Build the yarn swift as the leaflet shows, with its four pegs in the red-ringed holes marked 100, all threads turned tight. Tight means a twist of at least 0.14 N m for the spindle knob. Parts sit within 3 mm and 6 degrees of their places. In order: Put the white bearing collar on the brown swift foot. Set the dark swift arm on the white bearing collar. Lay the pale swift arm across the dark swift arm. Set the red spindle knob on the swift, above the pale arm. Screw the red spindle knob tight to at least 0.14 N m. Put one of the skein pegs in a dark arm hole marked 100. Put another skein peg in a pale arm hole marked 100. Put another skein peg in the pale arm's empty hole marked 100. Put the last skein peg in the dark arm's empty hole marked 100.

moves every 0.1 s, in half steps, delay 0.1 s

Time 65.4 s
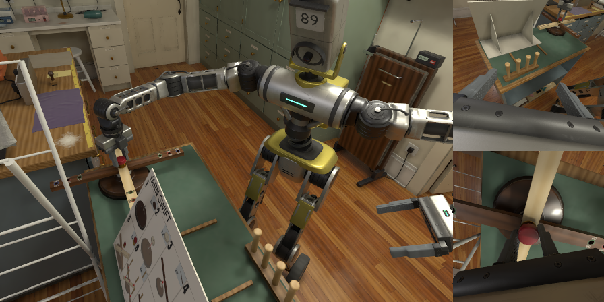C539 R417669436500600500565500576034e457620495 L597625342414549515521507597110e685592393

R500500500500614500500
R500500500500612500500
R500500500500602500500
R500500500500584500510
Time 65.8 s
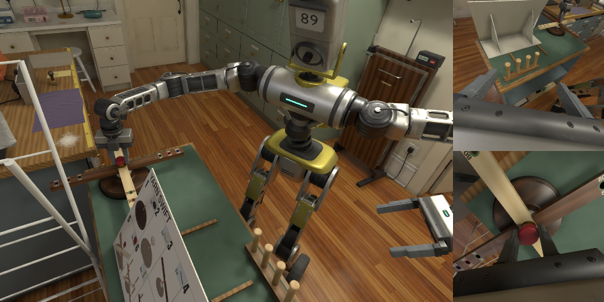C539 R417669436500600500600500505034e457621495 L597625342414549515521507597110e685592393

R500500500500550500500
hold
hold
hold
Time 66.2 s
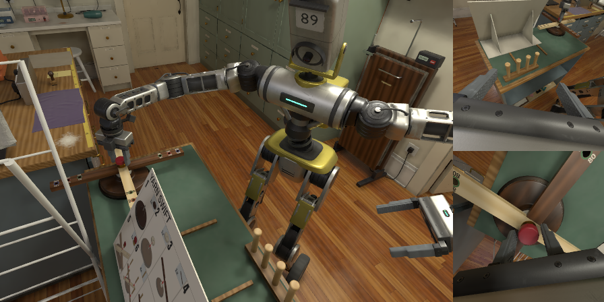C539 R417669436500600500597500474044e457622495 L597625342414549515521507597110e685592393

R500500500500500500500
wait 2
R500500500500454500500
R500500500500408500500
R500500500500388500500
R500500500500386500500
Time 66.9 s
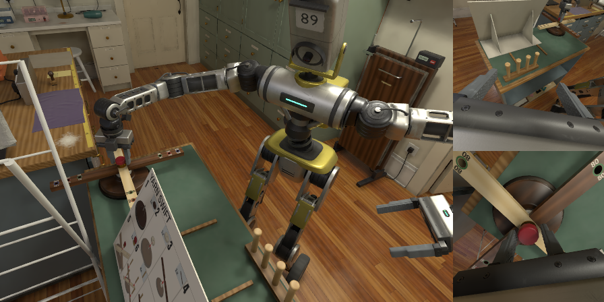C539 R417669436500600500599500517044e457621495 L597625342414549515521507597110e685592393

R500500500500386500500
R500500500500386500500
R500500500500386500500
R500500500499386502500
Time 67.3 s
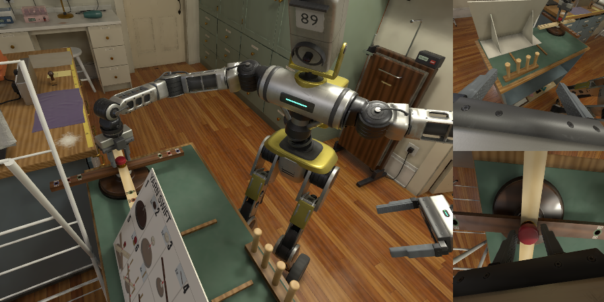C539 R417669436500600500554500584044e457620495 L597625342414549515521507597110e685592393

R500500500499386502500
R500500500500384500500
R500500500500384500500
R498500499500386500500
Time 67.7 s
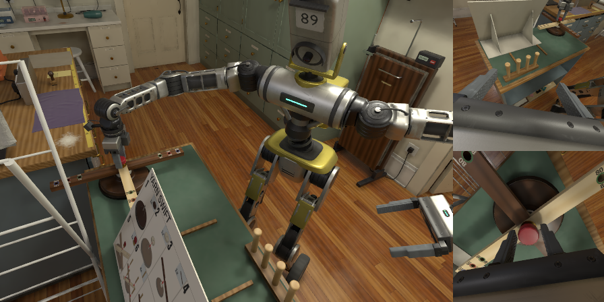C539 R417669436500600500484500599044e457619496 L597625342414549515521507597110e685592393

R500498500500386500500
R500500500500386500500
R500500500500386500500
R500500500500386500500
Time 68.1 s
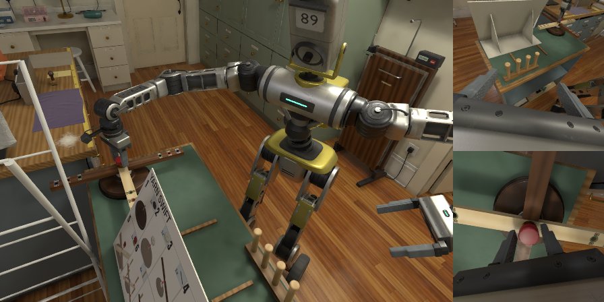C539 R417669436500600500411500545044e457618496 L597625342414549515521507597110e685592393

R500500500500386500500
R500500500500386500500
R500500500498386499500
R500500500498386499500
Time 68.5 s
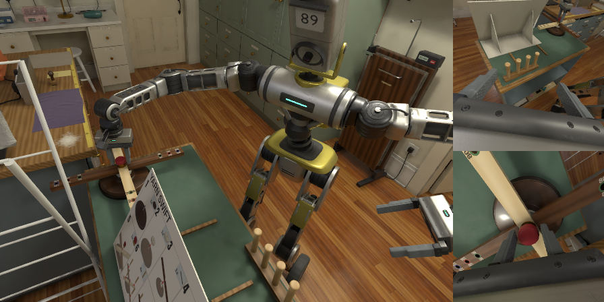C539 R417669436500600500407500464044e456618496 L597625342414549515521507597110e685592393

R500500500500386500500
R500500500500386500500
R500500500500386500500
R500500500500386500500
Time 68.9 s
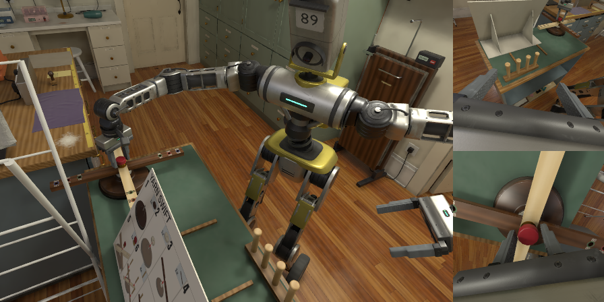C539 R417669436501600500464500407044e456617496 L597625342414549515521507597110e685592393

R500500500500386500500
R500500500500388500500
R500500500500400500500
R500500500500418500500
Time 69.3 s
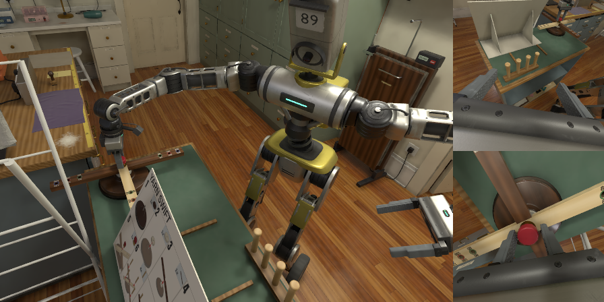C539 R417669436500600500543500410044e456616496 L597625342414549515521507597110e685592393

R500500500500452500500
R500500500500482500500
hold
R500500500500500500484
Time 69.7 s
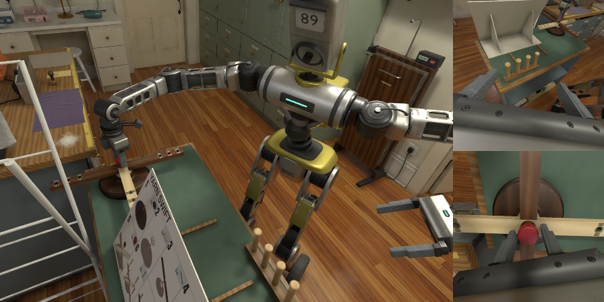C539 R417669436500600500568500426044e456616496 L597625342414549515521507597110e685592393

hold
hold
hold
R500500500500508500500
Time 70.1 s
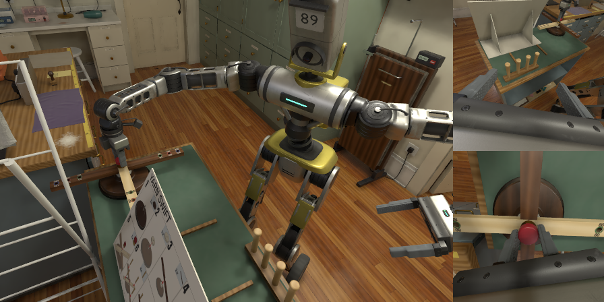C539 R417669436500600500568500427035e456616496 L597625342414549515521507597110e685592393

R500500500500546500492
R500500500500588500500
R500500500500610500500
R501500498500614500500
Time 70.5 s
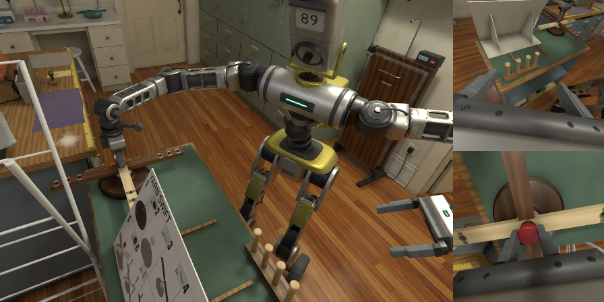C539 R417669436500600500541500409034e456617496 L597625342414549515521507597110e685592393

R501500498500614500500
R501500498500614500500
R501500498500614500500
R501500498500614500500
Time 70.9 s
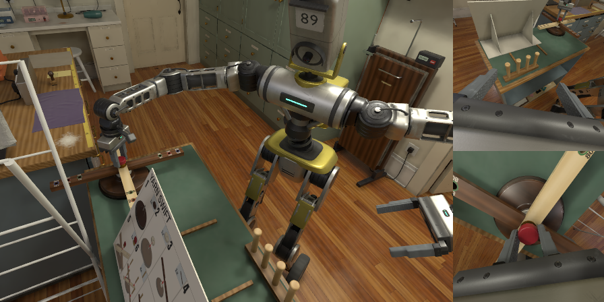C539 R417669436500600500460500408034e456617496 L597625342414549515521507597110e685592393

R501500498500614500500
R501500498500614500500
R501500498500614500500e498496499
R500500497500614500500
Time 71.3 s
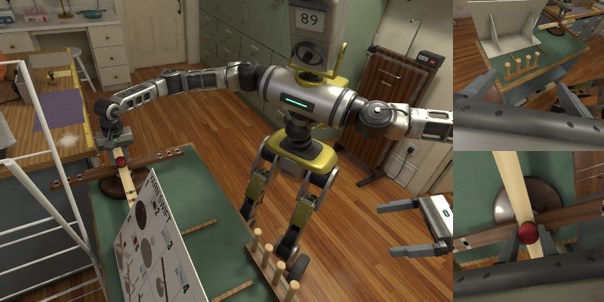C539 R417669436500600500405500468034e457618496 L597625342414549515521507597110e685592393

R500500497500614500500
R500500497500614500500
R500500497500616500500
R500500497500616500500
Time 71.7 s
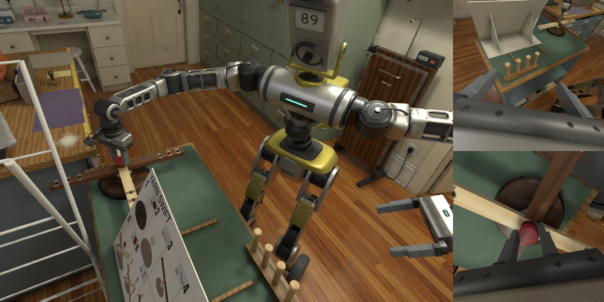C539 R417669436500600500418500557034e457618496 L597625342414549515521507597110e685592393

R498500499500614500500
R498500499500614500500
R498500499500614500500
R498500499500614500500
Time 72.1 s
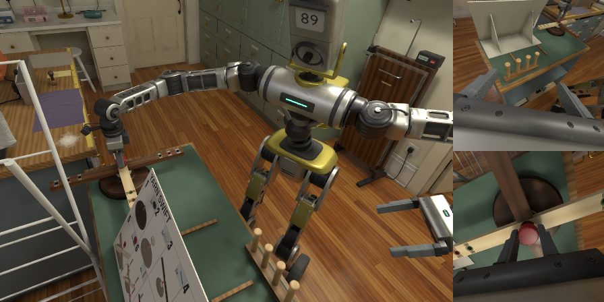C539 R417669436501600500477500597034e457619496 L597625342414549515521507597110e685592393

R498500499500614500500
R498500499500614500500
R498500499500614500500
R498500499500614500500
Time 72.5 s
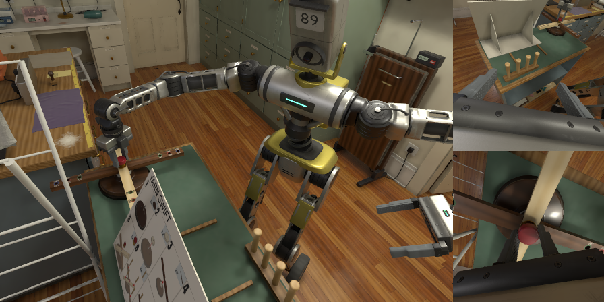C539 R417669436500600500557500582034e457620495 L597625342414549515521507597110e685592393

R500500500500616500500
R500500500500612500500
R500500500501600498500
R500500500501582498510
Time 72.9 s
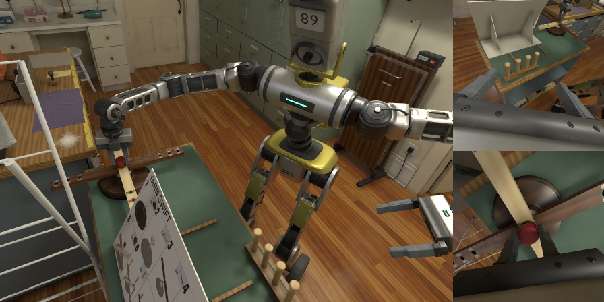C539 R417669436500600499599500514034e457622495 L597625342414549515521507597110e685592393

R500500500500548500500
R500500500500518500500
hold
hold
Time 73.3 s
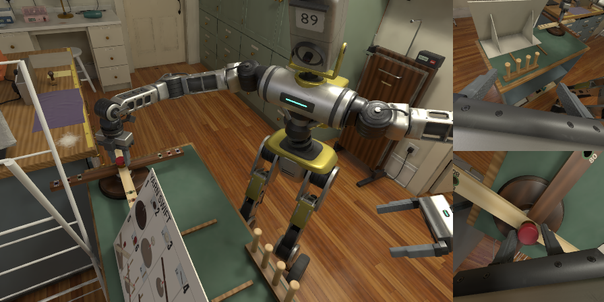C539 R417669436500600500597500475044e457622495 L597625342414549515521507597110e685592393

hold
R500500500500454500500
R500500500500406500500
R500500500500386500500
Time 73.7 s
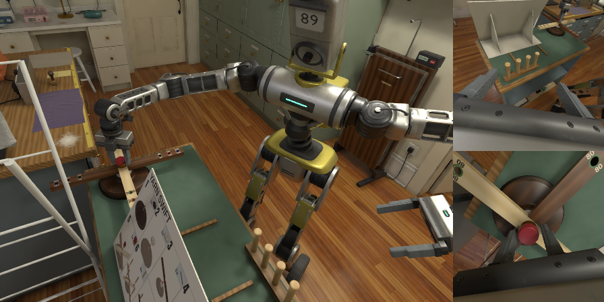C539 R417669436500600500600500507044e457622495 L597625342414549515521507597110e685592393

R500500500500386500500
R500500500500386500500
R499500502500386500500
R500500500500386500500
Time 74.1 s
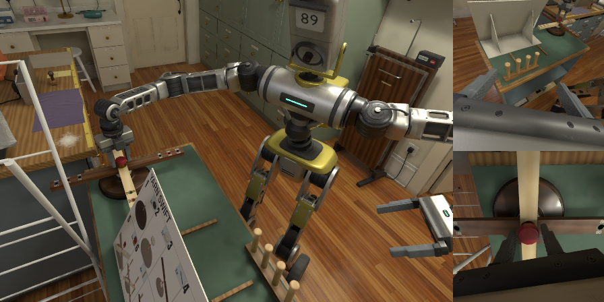C539 R417669436500600500569500572044e457621495 L597625342414549515521507597110e685592393

R500500500500386500500
R500500500500386500500
R500500500500386500500
R500500500500386500500
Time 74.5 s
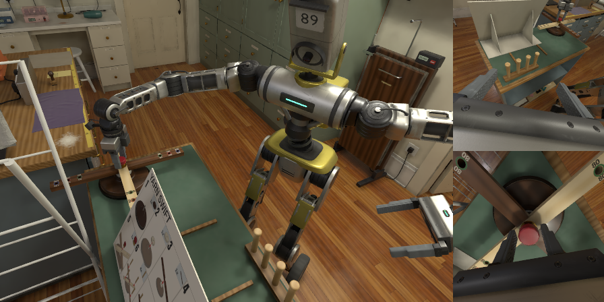C539 R417669436500600500483500599044e457620495 L597625342414549515521507597110e685592393

R500500500500386500500
R500500500498386499500
R500500500498386499500
R500500500499386502500
